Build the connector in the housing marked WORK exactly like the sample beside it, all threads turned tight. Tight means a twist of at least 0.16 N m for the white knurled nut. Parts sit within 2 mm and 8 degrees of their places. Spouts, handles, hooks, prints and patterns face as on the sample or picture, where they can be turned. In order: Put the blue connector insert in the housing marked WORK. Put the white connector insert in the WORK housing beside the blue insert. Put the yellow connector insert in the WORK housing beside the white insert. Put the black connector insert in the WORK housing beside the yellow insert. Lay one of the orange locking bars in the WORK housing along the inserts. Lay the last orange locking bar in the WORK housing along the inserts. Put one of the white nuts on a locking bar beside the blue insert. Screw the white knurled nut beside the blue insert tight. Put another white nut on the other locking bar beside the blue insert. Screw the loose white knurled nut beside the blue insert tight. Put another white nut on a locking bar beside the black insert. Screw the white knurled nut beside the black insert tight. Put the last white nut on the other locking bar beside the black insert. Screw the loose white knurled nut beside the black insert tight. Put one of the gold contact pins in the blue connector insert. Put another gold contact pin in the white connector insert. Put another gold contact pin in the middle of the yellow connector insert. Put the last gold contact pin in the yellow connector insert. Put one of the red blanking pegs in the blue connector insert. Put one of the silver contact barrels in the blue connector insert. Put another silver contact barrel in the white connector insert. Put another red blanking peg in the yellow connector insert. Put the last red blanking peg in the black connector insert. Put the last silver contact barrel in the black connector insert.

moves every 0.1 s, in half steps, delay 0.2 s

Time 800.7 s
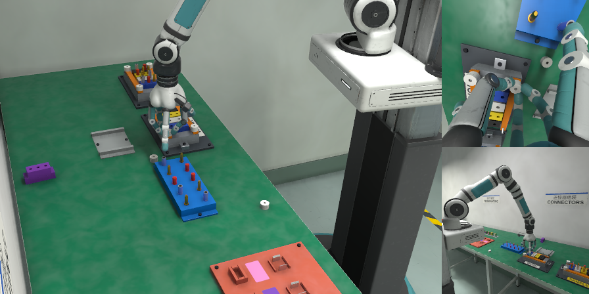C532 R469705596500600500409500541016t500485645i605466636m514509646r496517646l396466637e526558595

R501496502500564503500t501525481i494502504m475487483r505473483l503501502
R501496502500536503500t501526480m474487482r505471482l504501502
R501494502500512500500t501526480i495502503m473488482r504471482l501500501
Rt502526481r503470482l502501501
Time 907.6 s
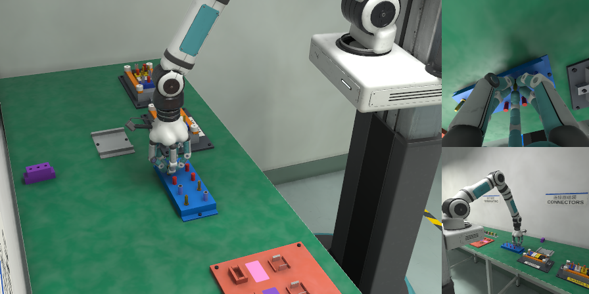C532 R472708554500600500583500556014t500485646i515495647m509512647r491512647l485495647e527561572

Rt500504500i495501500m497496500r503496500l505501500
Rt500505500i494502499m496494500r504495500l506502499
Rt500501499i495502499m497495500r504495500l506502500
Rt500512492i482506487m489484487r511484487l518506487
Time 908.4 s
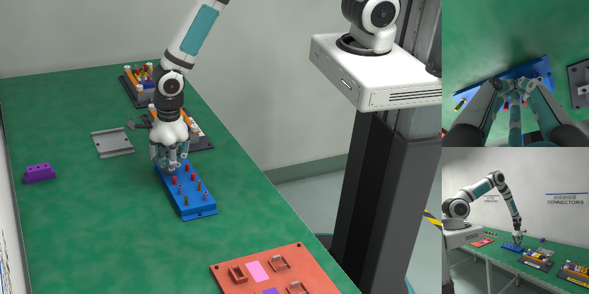C532 R472709554500600500583500556002t500490646i509497647m505506647r495507647l491497647e527561572

R501490502t500528478r523468462
R501476504l538510462
R502458506
R502444519
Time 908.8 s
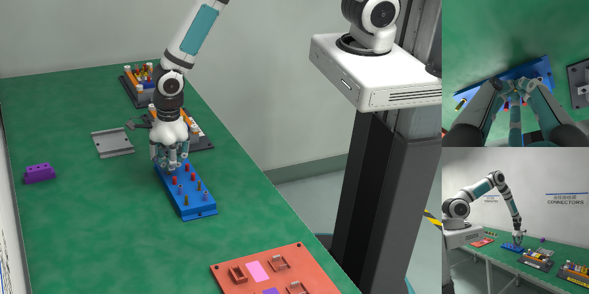C532 R472708554500600500583500556001t500491645i509498646m505506646r495507646l492498646e527561572

R501442537
R497452562
R495470589l538513461
R494486610
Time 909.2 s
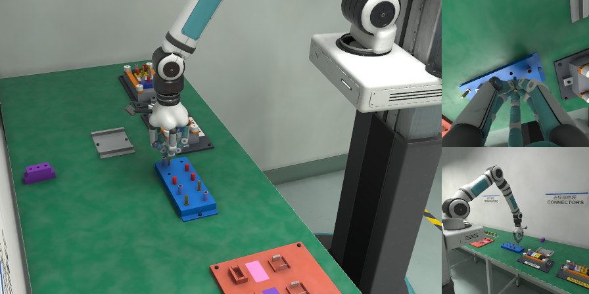C532 R472697558499600500583501556001t500491645i509498646m505507646r495506646l492497646e532553575

R495494622
R495498625
R495498622t500527478i462511461l538510461
R495498612
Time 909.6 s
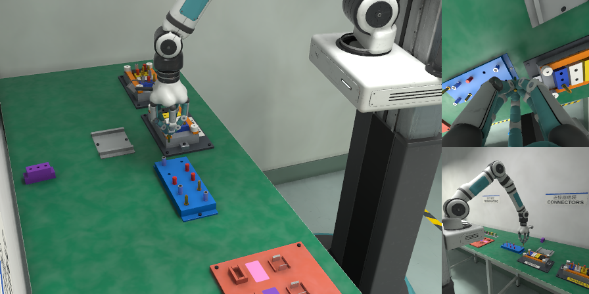C532 R471693581500600499583501556001t500491645i509498646m505507646r495507646l492498646e533550587

R497498598
R498498577
R499498554
R500502533
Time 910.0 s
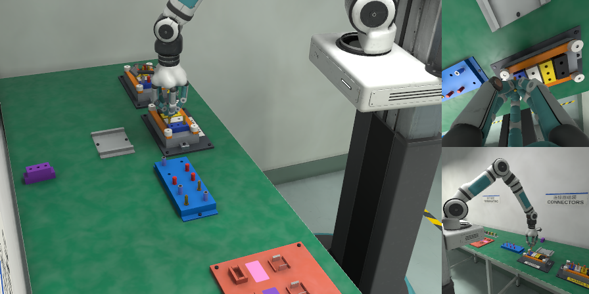C532 R469693605500600499583501556001t500491645i508498646m505506646r495506646l492497646e532550600

R501504517l538513461
R500506507
R501506502
R502506499
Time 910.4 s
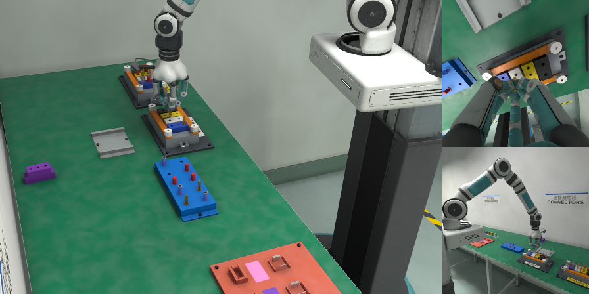C532 R469694614500600499583500556001t500491645i508498646m505506646r495506646l492497646e532552604

Rl538510461
hold
hold
hold
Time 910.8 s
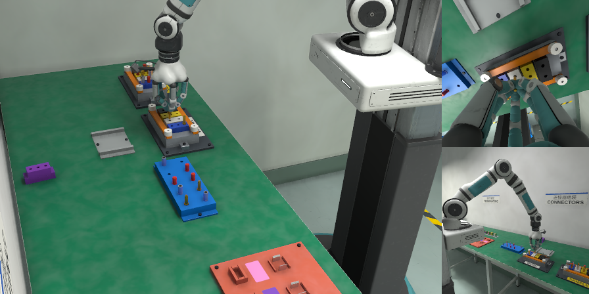C532 R468695614500600500583500556001t500491645i508497646m505506646r495506646l492498646e531552604

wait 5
R503498500
R503500500
R503504500t500527479i461510461l538513461
R503506500
R503506500
R501506502
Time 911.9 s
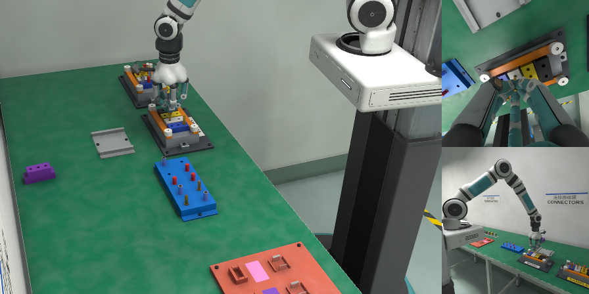C532 R469696614500600500583500556001t500491645i508497646m505506646r495506646l492497646e531553604

R501506502l538510461
hold
hold
hold
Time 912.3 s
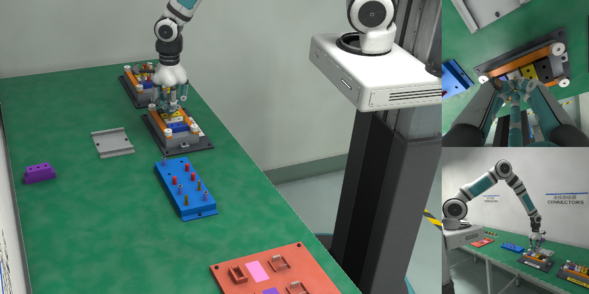C532 R469697614500600500583500556001t500491645i508497646m505506646r495506646l492498646e530554605

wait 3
R502508499
R502512499
R502516499
R502518499l538513462
R503520500
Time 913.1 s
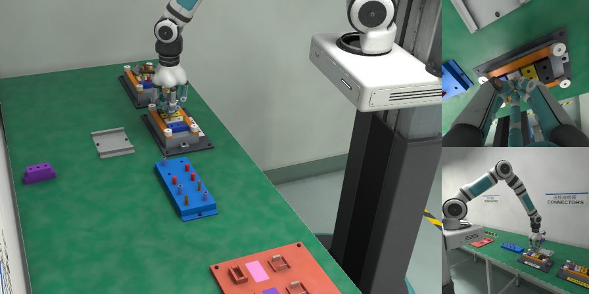C532 R468698614500600500583500556001t500491645i508497646m505506646r495506646l492497646e530554605

R504520499
R504520499
R504520499t501527479i461510461l538510462
R504516499
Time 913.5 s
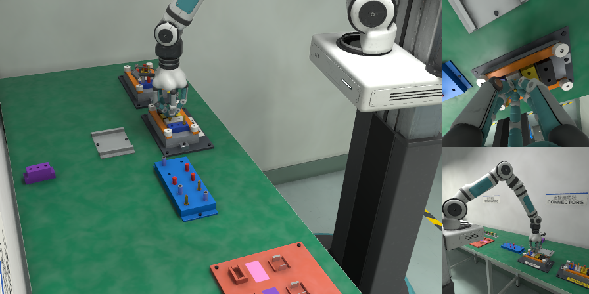C532 R468700614500600500583500556001t500491645i508497646m505506646r495506646l492498646e528556605

Rt500528477i462512461r523468461l538511461
R504514499
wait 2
R503508500t500515490i478507483m486481483r514481483l522507483
R503502500t500499500i499500500m499500500r501500500l501500500
R503502500i500499500m501500500r499500500l499500500
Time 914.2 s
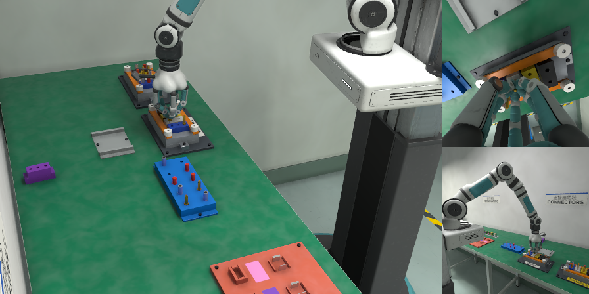C532 R468701614499600500583501556001t500491645i508498646m505506646r495507646l492498646e528556605

R503502500i500500499
Rt500500499i500500499m500500499r500500499l500500499
Rt500499499i500500499m500500499r500500499l500500499
R503496500t500497499i502499499m501502499r499502499l498499499
R503486500t500497500i502499500
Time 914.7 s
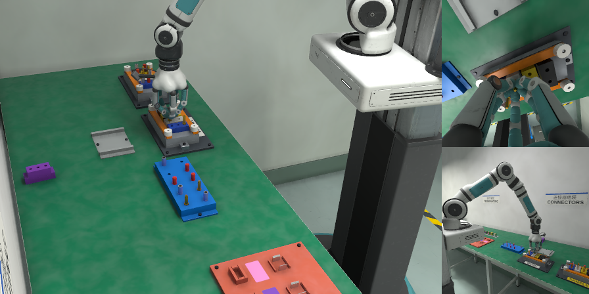C532 R468701614500600500583500556006t500489645i511497646m506508647r494508647l489497647e528556605

R502472499
R504462495t500500501i502499500m501502500r499502500l498499500
R508470484m501502501r498502501
R511482469500498500500t500500501l499499501
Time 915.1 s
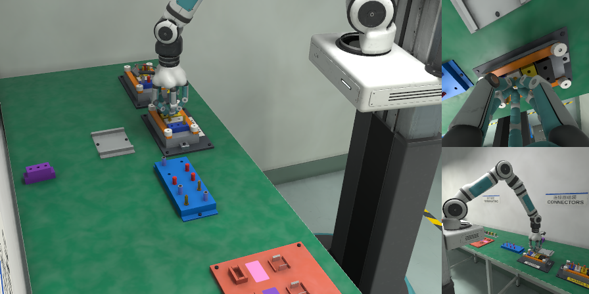C532 R468697614500600500583500556010t500486645i512496646m507510646r493510646l487496646e530554605

R519492443502496499500i501500501
R526496419500494500500
R532498400500492500500
R536498389500490500500t500499500
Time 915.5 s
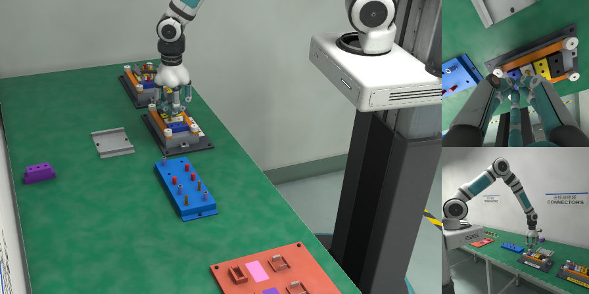C532 R472694604500600500581500558013t500486646i514495646m508512647r491512647l486495647e532550600

R538498385500490500500
R538500385500490500500
R538500385497492500500
R536500386497492500500
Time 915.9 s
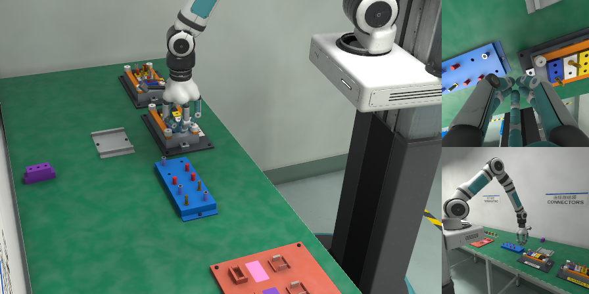C532 R479694580500600501577500564013t500485646i514496647m508512647r491512647l486495647e536547588

R537498391499492498500
R534500396500492500500
R529506410498492501500
R526512425497494500500
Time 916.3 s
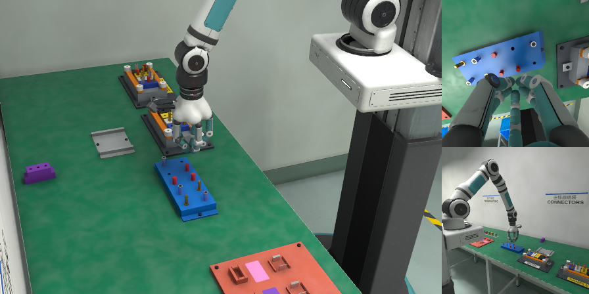C532 R488694555500600501573499568013t500485646i514496647m508512647r491512647l486495647e539546574

R518524448497496500500
R513532467499496498500
R507532482
R504524492
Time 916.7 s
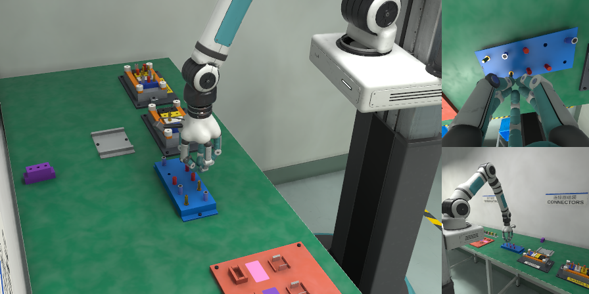C532 R492699540500600501570500572013t500485646i514496647m508512647r491512647l486495647e541548565

R503514500498500501500
R501504502
hold
R500500503
